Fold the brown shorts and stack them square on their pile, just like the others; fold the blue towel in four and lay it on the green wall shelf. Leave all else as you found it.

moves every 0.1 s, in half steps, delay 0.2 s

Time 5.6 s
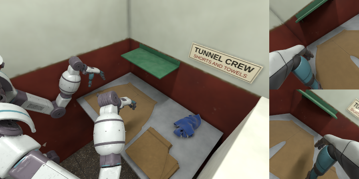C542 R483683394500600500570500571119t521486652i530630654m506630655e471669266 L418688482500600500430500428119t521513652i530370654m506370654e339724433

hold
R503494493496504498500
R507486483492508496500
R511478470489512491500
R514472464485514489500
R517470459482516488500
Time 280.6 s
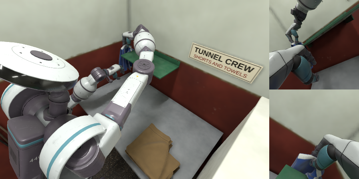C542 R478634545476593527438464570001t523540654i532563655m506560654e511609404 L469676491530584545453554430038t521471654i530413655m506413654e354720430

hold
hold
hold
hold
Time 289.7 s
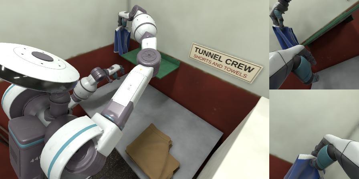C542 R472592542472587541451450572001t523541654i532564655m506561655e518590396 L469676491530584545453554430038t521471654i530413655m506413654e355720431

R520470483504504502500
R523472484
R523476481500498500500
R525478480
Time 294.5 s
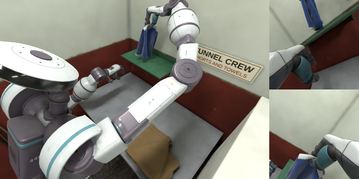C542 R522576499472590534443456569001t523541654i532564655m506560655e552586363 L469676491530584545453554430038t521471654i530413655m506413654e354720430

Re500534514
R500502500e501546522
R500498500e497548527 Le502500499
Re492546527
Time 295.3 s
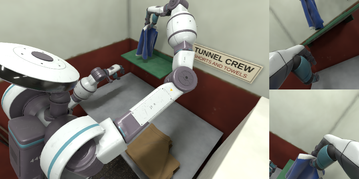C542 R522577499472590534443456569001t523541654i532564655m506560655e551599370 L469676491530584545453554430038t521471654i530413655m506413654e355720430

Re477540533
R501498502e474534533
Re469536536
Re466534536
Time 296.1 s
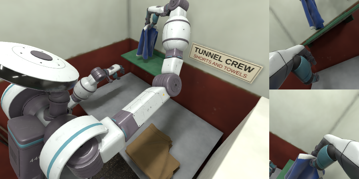C542 R523576499472590534443456569001t523541654i532564655m506560655e541615384 L469676491530584545453554430038t521471654i530413655m506413654e355720430

R499498498
hold
hold
hold
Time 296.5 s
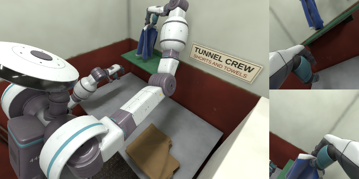C542 R522576499472590534443456569001t523541654i532564655m506560655e537618388 L469676491530584545453554430038t521471654i530413655m506413654e355720430

hold
hold
hold
hold
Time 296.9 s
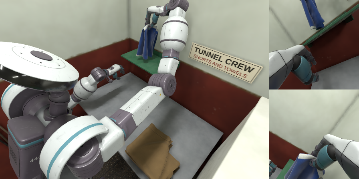C542 R522576499472590534442456569001t523541654i532564655m506560655e537617388 L469676491530584545453554430038t521471654i530413655m506413654e355720430

hold
hold
hold
hold
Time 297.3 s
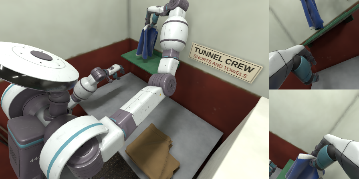C542 R522576499472590534442456569001t523541654i532564655m506560655e537617388 L469676491530584545453554430038t521471654i530413655m506413654e354720430

hold
hold
hold
hold
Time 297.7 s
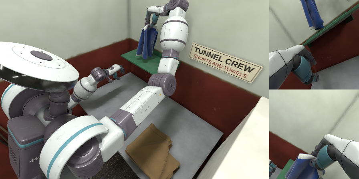C542 R522576499472590534442456569001t523541654i532564655m506560655e537617388 L469676491530584545453554430038t521471654i530413655m506413654e354720430

hold
hold
hold
hold
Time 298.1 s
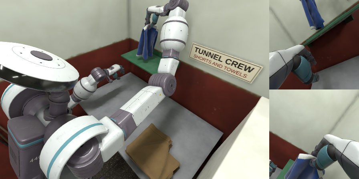C542 R522576499472590534442456569001t523541654i532564655m506560655e537617388 L469676491530584545453554430038t521471654i530413655m506413654e354720430

hold
hold
hold
hold
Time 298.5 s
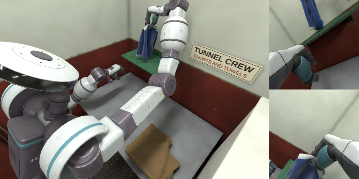C542 R522576499472590534442456569001t523541654i532564655m506560655e537617388 L469676491530584545453554430038t521471654i530413655m506413654e354720430

hold
hold
R510500490
R519498479
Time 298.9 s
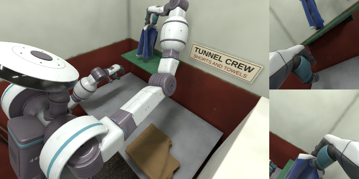C542 R522576499472590534442456569001t523541654i532564655m506560655e537617388 L469676491530584545453554430038t521471654i530413655m506413654e354720430

R528498470
R530498467
R534500464
R534498464
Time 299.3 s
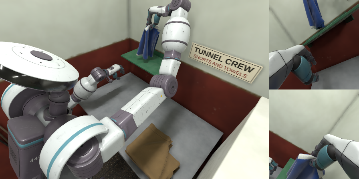C542 R525576496472590534442456569001t523541654i532563655m506560655e539618386 L469676491530584545453554430038t521471654i530413655m506413654e354720430

R537500462e530504469
R538500461500498500500e538496461
R540500460e534500461
R541500457e527504469
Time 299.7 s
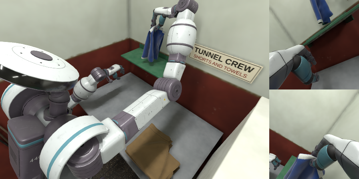C542 R533576488472590534442456569001t523541654i532564655m506560655e544620381 L469676491530584545453554430038t521471654i530413655m506413654e354720430

R541500457
R541502457498498501500
R539504458
R541502457500498500500
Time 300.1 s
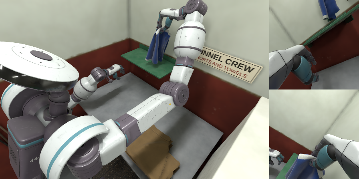C542 R541576479472590534442456569001t523541654i532564655m506560655e551621374 L469676491530584545453554430038t521471654i530413655m506413654e354720430

R542502459
R539502458500498500500
R537504459
R538506461500498500500
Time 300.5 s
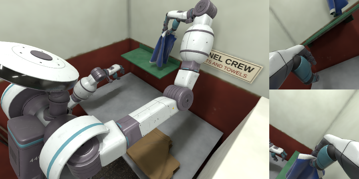C542 R550577470471590534442456568001t523541654i532564655m506560655e555623368 L469676491530584545453554430038t521471654i530413655m506413654e354720430

R537506462
R535506463498498501500
R534504464
R532506465500498500500
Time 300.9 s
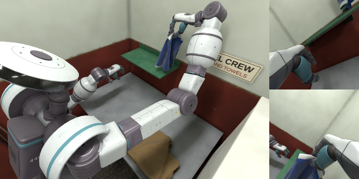C542 R557578462471589534441455567001t523541654i532564655m506560655e558625363 L469676491530584545453554430038t521471654i530413655m506413654e354720430

R529506468
R528506470500498500500
R527506472
R524508476
